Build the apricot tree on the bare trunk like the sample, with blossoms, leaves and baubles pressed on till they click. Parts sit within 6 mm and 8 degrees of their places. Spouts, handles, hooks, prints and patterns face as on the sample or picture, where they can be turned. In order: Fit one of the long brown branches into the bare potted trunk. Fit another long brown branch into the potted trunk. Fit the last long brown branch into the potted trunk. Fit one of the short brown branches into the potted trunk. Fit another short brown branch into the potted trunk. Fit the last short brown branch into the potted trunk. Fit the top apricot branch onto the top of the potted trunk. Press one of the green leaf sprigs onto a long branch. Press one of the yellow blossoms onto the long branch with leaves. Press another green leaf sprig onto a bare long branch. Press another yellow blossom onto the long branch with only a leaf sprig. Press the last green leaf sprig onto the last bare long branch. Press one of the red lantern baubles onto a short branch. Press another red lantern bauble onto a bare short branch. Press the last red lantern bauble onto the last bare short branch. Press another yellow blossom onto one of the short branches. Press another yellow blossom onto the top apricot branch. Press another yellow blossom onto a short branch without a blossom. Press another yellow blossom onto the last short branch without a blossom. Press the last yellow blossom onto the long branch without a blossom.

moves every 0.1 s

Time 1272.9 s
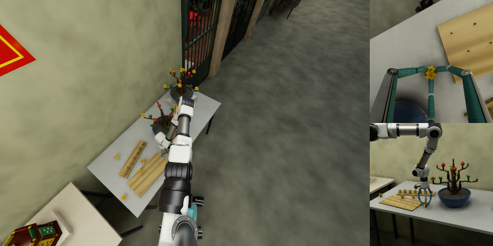C558 R454808361500600500400500501031t500478698i518511699m480510699e501657376 E417558

R500499500
hold
Ri484491494m516493495
hold
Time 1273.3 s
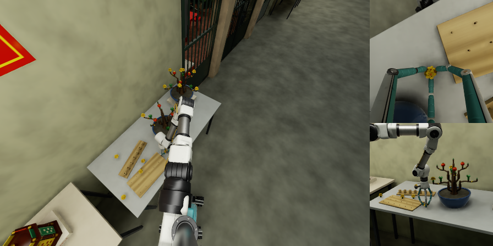C558 R454808361500600500400500501030t500478698i518510699m481510698e501657376 E417558

R501499499
Rt500509498i487493495m513495496
Rt500506499i489494497m511496498
R501496499
R501490498m511496497
R501480498
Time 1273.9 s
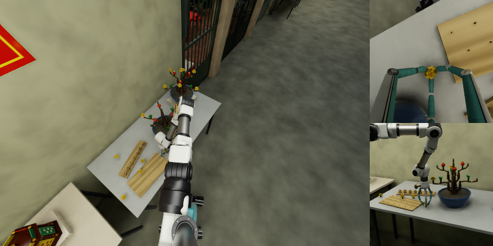C558 R454807361500600500400500501031t500478698i519511699m481511699e501656376 E417558

R501470498500499501500
R501458499
R501448499500498500500
R501441499
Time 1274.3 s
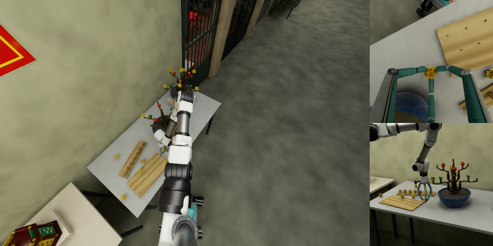C559 R454795361499600500400499500031t500478698i519511699m482511699e499643376 E417558

R501437499500498500500
R500436500500498500500
R499436502500497500500
R495437505500497500500
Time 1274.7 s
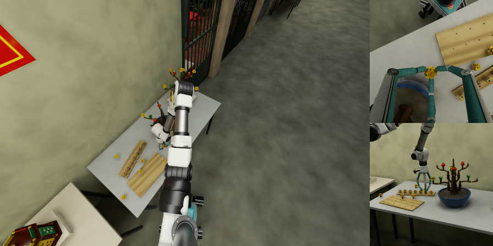C558 R454774362499600500400499497031t500478698i519511699m482511699e497620370 E417558

R493439509500497500500
R489440514500497499500e466434458
R486442517500497500500e480447462
R483444520500497500500e503464472
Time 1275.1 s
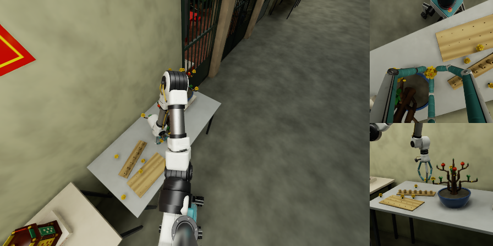C558 R451756366500600500400500494031t500478699i519511699m482511699e489596356 E417558

R482446522500497500500
R481447524
R480449527499497500500
R477451529
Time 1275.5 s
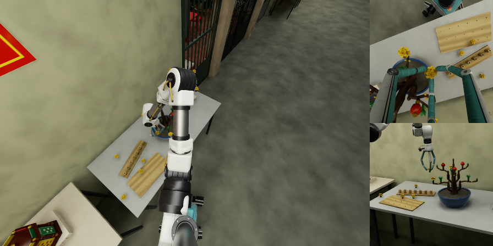C558 R444736376499600501400499490031t500478699i519511699m482511699e498591352 E417558

R475454532500497499500e517510508
R474461533500498499500e505513511
R474472533500498499500e496516514
R477486528
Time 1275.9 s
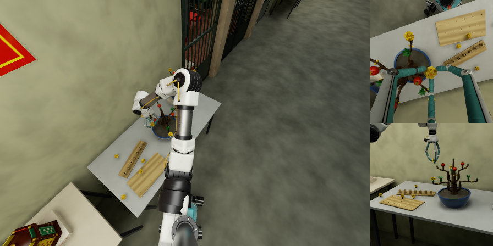C558 R436723386500600500401500488031t500478699i519511699m482511699e502594354 E417558

R483498522500499500500
R490504514
hold
R499501501
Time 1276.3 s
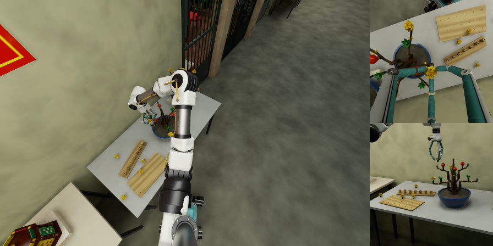C559 R430723393500600499401500487031t500478699i519511699m482511699e500598358 E417558

hold
hold
Ri488494496
R501499498
R501502496
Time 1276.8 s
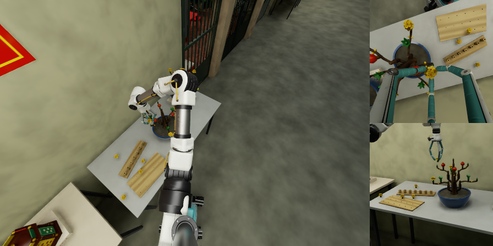C558 R430723393500600500401500487031t500478699i519511699m482511699e499598358 E417558

R501506493501500500500
R501509492
R501510493
R501509496
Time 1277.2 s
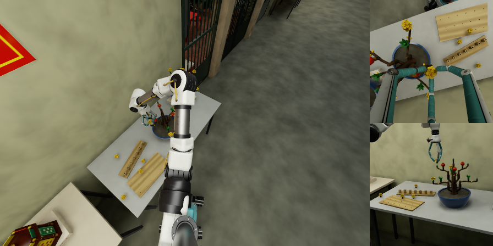C558 R430725391500600501401500487031t500478699i519511699m482511699e498598358 E417558

R502508498
R502506499
R501505498
R500505498
